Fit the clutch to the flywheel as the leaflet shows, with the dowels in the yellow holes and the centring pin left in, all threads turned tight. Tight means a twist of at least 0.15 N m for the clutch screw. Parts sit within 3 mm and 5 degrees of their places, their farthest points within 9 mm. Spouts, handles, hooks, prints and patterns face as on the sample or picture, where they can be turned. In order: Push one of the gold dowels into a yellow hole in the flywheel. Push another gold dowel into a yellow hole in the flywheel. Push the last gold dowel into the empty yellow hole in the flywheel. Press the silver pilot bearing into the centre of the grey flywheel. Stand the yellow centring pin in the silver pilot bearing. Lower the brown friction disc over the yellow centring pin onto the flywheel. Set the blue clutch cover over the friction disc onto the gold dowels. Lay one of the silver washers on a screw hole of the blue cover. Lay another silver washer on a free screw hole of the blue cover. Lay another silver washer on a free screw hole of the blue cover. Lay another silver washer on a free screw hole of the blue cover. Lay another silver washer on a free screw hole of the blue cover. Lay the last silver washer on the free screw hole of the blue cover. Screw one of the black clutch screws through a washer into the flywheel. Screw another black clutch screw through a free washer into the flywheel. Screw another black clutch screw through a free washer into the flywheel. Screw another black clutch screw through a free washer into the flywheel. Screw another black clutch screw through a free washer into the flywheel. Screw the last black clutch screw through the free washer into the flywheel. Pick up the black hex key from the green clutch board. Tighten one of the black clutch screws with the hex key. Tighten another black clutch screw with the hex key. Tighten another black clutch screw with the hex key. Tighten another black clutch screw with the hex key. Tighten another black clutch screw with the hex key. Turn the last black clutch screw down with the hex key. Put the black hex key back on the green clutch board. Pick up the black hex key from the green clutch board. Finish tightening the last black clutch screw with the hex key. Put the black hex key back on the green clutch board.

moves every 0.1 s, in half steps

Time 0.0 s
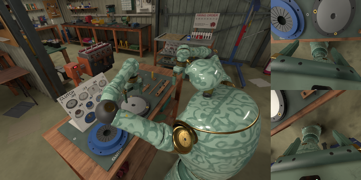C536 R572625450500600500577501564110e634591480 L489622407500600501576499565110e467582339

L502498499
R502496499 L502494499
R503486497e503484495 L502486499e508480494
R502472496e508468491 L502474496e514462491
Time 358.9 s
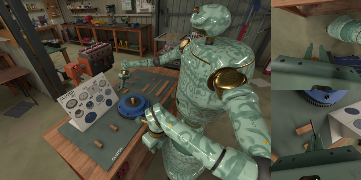C536 R457666503473589464447455428005e544617522 L512633328499600501578500562021e567582280

R492524531492490506500
R496514514
hold
hold
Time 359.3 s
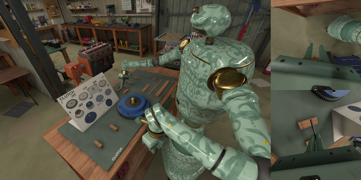C536 R456670507473587460451451428005e542617521 L512633328499600501578500562021e567582280

hold
R503506503500498500506
R506512508
R508514509
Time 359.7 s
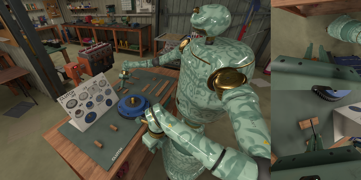C536 R456671508473587459452451427005e543617521 L512633328499600501578500562021e567581280

R507518512
R507522512502502499506
R506522510
R505518506502500499506
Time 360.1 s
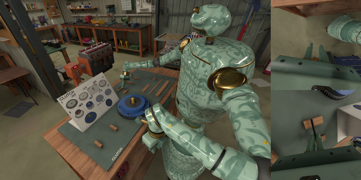C536 R458675510472587460452451427006e544618521 L512633328499600501578500562021e567582280

R504514502
R503512500
R501512502500500500510
R500506500500500500507
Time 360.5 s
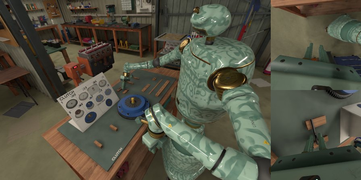C536 R458677511473587460452451427016e543619520 L512633328499600501578500562021e567582280

hold
hold
hold
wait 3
R504490505
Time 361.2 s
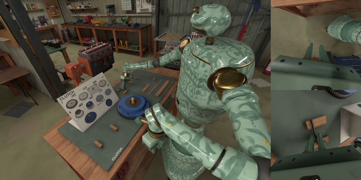C536 R458678510473587460452451427013e543619520 L512633328499600501578500562021e567582280

R506482508500500500537
R507472505
R508460501502500499500
R527448498510500494500
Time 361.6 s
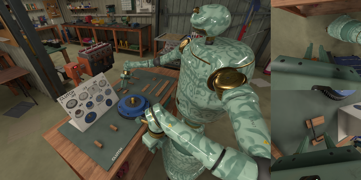C536 R459673512473588460452452427050e545618523 L512633328499600501578500562021e567582280

R550440494518500487500
R567436493523500483500
R573436493526500481500
R576438494527498480500
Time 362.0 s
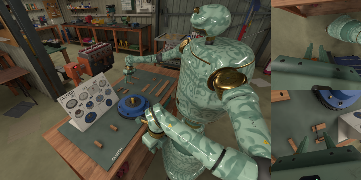C536 R472658510483596476447471421050e553611534 L512633328499600501578500562021e567582280

R574442492527498480500
R572448492526500481500
R566454494524500482500
R550466497517500486500
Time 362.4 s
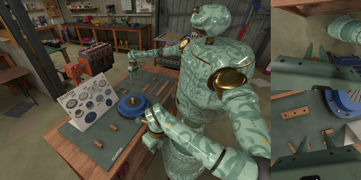C536 R486647508494600493444491417050e555601540 L512633328499600501578500562021e567582280

R533478499511500491500
R517490499506500495500
hold
hold
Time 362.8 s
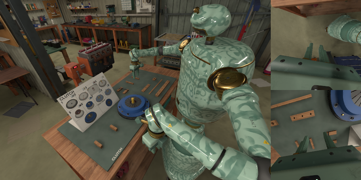C536 R492643508500600501444501417050e555599541 L512633328499600501578500562021e567582280

hold
hold
hold
hold
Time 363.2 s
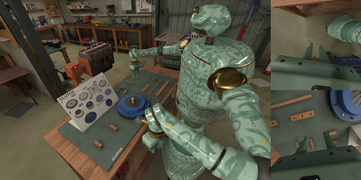C536 R492643508500600501444501417050e555599541 L512633328499600501578500562021e567582280

hold
hold
hold
hold
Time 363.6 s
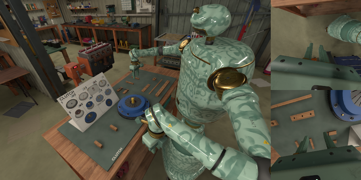C536 R492643508500600501444501417050e554599541 L512633328499600501578500562021e567582280

done
